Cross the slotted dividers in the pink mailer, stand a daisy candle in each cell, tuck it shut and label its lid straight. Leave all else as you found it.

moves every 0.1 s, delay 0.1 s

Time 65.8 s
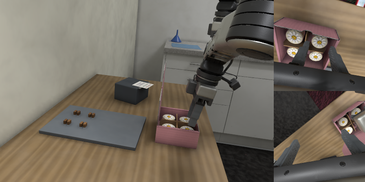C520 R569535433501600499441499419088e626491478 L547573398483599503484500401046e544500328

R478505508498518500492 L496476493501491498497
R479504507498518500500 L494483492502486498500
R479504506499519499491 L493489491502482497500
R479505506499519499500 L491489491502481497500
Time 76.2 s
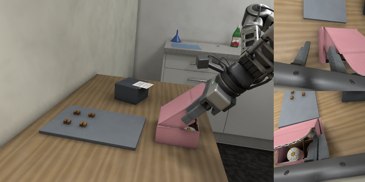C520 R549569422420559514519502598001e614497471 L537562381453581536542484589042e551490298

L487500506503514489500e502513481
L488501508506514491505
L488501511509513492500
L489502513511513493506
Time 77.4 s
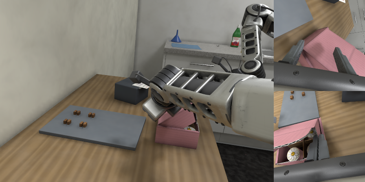C520 R549569422421559514519502598001e614497471 L524566399512559580569437537069e548517290

L507512531
L508510523
L507509513
L507508506
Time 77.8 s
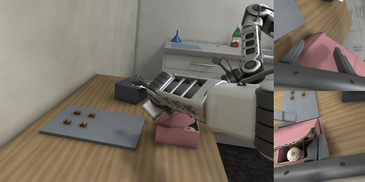C520 R549569422421559514519502598001e614497470 L526571411514558580570436533069e544522301

L504506502
hold
hold
hold
R499500500499500500512
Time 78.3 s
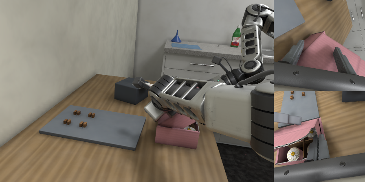C520 R549569422420559514519502598001e614497470 L527572412514558581570437533069e544523302

hold
R500500500500500500500 L501501500500500500500
hold
R505497499
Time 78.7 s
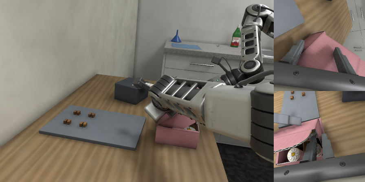C520 R549569422420559514519503598013e614497471 L527572412514557581570436533069e544523302

R512491497 L500500500500501500500
R519485498500500499500
R523481501499500496500 L500500500
R522478494498500491496e517472499
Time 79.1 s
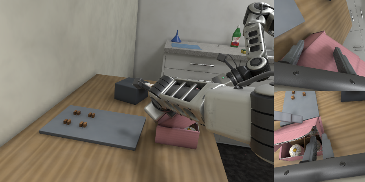C520 R554565421421559514519502598013e616494472 L527573412515557581570436533069e544523302

R517477480497500486500e507465486
R510477470497499483500
R504479470497499482500
R495481476497499482492
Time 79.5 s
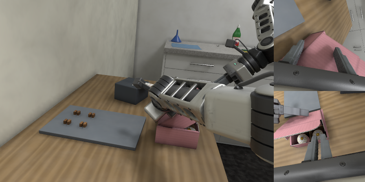C520 R562555415433573512519501598008e620481468 L527572412515557581570436533069e544523302

R482483482497499482500
R479489486496500485500
R487499491497500489500
R498508495
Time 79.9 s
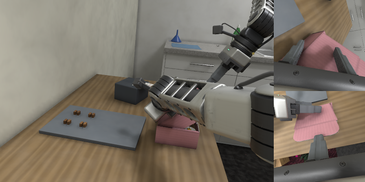C520 R556548406454588508518500598000e616477460 L527573412515557581570436533069e544523302

R507515497500499501500
R509520498501500505500
R506522499502500507500
R501523500502500508500e494503496
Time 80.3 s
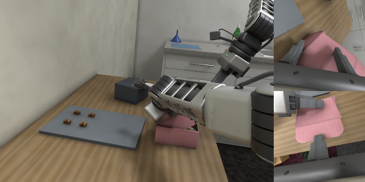C520 R558553404455589508518500598000e614479459 L527572412514557581570436533069e544523302

R497524501502500509500
R493522502502500509500
R490520503502500508500
R487517503501500506500
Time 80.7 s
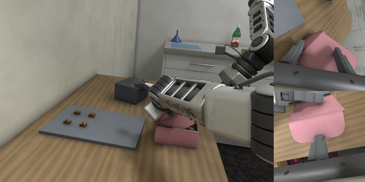C520 R557563404444582510517500598000e610482457 L527572412514557581570437533069e544523302

R486513504
R489512503 L501502500
R496515501e493508496 L501506500
R501516500 L501509500
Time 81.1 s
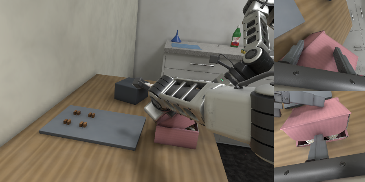C520 R552569405440579510517500598000e607488457 L527573412514557581570437533069e544523302

R503512499 L500510500
R503507500 L500509500
R502503500 L500507500
R502501500 L500505500
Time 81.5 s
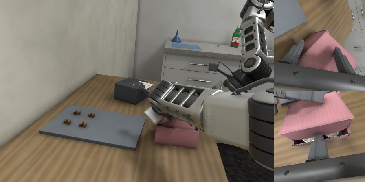C520 R553575405440579510517500598000e605490456 L527576412515557581570436533069e544525302

L500505500
R502500499 L501505500
R502500499 L501505500
R503500499 L501505500
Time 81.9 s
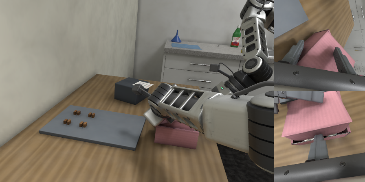C520 R554575405440579511518500598000e605491456 L527577412514557581570436533069e544526302

R504500499 L501506499499501501500
R503500499 L501506499500502502500
hold
R500500500
